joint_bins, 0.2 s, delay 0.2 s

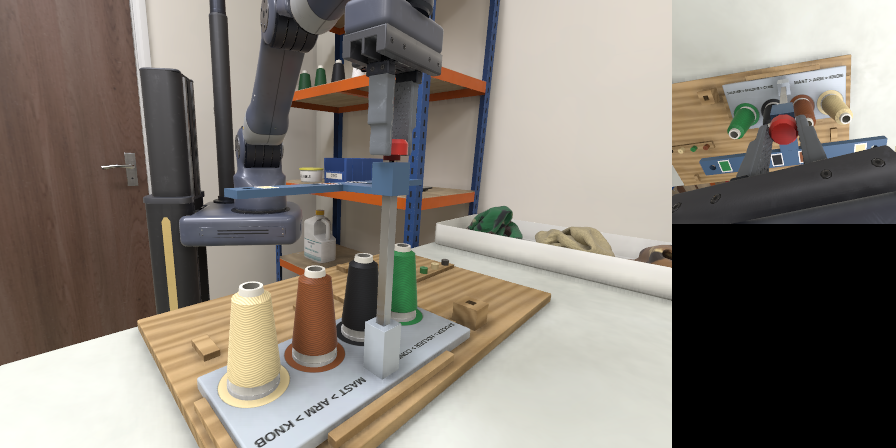R joints 72 57 28 0 95 -24, 253 -597 297, 0 0 -100, -75 -66 0, 31. Torso joints 546. Base. Camera 150 -935 284, 13 97 -21, 99 -13 2

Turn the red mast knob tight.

127 128 129 127 127 213 59 128 128 128 128
